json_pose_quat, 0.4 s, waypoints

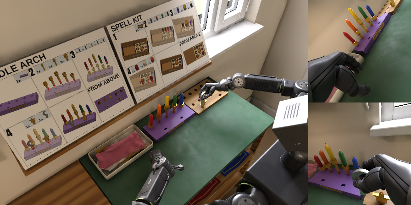R 572 -214 148, 0 77 -64, 100 0 0, 4, tips 13 33 103, 19 49 105, 5 49 105, -9 35 47, -18 35 43. L 467 186 69, 15 -7 -99, -88 45 -17, 38, tips 13 -14 105, 18 -64 105, 3 -64 105, -10 -65 102, -23 -67 92. Base. Camera 19 597 1091, 53 -45 -72, -65 -76 0
{"right": {"position": [0.572, -0.214, 0.148], "rotation": [0.298, -0.641, -0.640, -0.301], "gripper": 0.004, "thumb": [0.013, 0.033, 0.103], "index": [0.019, 0.049, 0.105], "middle": [0.005, 0.049, 0.105], "ring": [-0.009, 0.035, 0.047], "little": [-0.018, 0.035, 0.043]}, "left": {"position": [0.467, 0.186, 0.069], "rotation": [0.045, -0.518, 0.851, -0.071], "gripper": 0.038, "thumb": [0.013, -0.014, 0.105], "index": [0.018, -0.064, 0.105], "middle": [0.003, -0.064, 0.105], "ring": [-0.010, -0.065, 0.102], "little": [-0.023, -0.067, 0.092]}, "base": [0.000, 0.000, 0.000]}

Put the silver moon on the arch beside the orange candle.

{"right": {"position": [0.572, -0.142, 0.138], "rotation": [0.298, -0.640, -0.641, -0.302], "gripper": 0.000, "thumb": [0.014, 0.044, 0.100], "index": [0.019, 0.044, 0.104], "middle": [0.005, 0.043, 0.102], "little": [-0.018, 0.034, 0.043]}, "left": {"middle": [0.003, -0.065, 0.105], "ring": [-0.010, -0.064, 0.102]}}
